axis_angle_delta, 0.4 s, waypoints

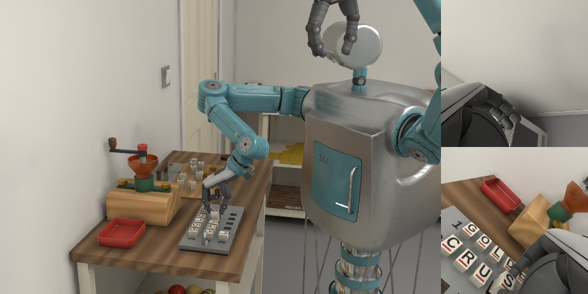R 444 -153 906, -1 0 -100, 77 -64 -1, 9, tips 16 30 124, 15 64 126, 7 45 63. L 451 300 1406, 0 0 -100, -100 0 0, 45, tips 15 -17 124, 21 -77 125, 4 -77 125. Base. Camera 985 899 1471, -45 -84 -30, -89 47 1

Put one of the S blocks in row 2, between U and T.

right position: 0.0 0.1 -0.3; rotation: -0.02 -0.59 0.81 1.6; gripper: 0.0; thumb: 0.1 1.2 -0.3; index: 0.2 -1.3 -0.4; middle: 0.0 0.0 0.0
left position: 0.0 0.0 0.0; gripper: 4.5; thumb: 0.0 0.0 0.0; index: 0.0 0.0 0.0; middle: 0.0 0.0 0.0
base: 0.0 0.0 0.0
